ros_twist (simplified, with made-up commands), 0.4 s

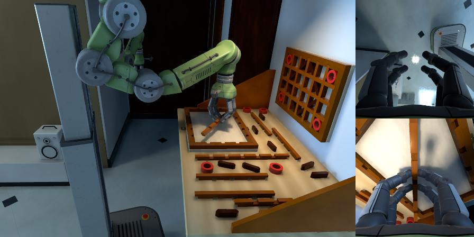R 434 -184 58, 0 0 -100, -64 77 0, 6, tips 18 -11 146, 18 12 146, -18 11 146, -18 -11 146. L 205 481 57, 1 0 -100, -18 -98 0, 30, tips 18 23 147, 18 -23 147, -18 -23 147, -18 23 147. Base. Camera 21 -927 445, 27 86 -43, 96 -29 1

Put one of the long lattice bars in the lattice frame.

right_twist: {linear: {x: -0.059, y: 0.077, z: -0.001}, angular: {x: -0.01, y: 0.00, z: 0.67}}
right_gripper: {position: 0.000}
right_thumb: {thumb_x: 0.000, thumb_y: 0.000, thumb_z: 0.000}
right_index: {index_x: 0.000, index_y: 0.000, index_z: 0.000}
right_middle: {middle_x: 0.000, middle_y: 0.000, middle_z: 0.000}
right_ring: {ring_x: 0.000, ring_y: 0.000, ring_z: 0.000}
left_twist: {linear: {x: 0.000, y: 0.000, z: 0.000}, angular: {x: 0.00, y: 0.00, z: 0.00}}
left_gripper: {position: 0.030}
left_thumb: {thumb_x: 0.000, thumb_y: 0.000, thumb_z: 0.000}
left_index: {index_x: 0.000, index_y: 0.000, index_z: 0.000}
left_middle: {middle_x: 0.000, middle_y: 0.000, middle_z: 0.000}
left_ring: {ring_x: 0.000, ring_y: 0.000, ring_z: 0.000}
cmd_vel: {linear: {x: 0.000, y: 0.000}, angular: {z: 0.000}}
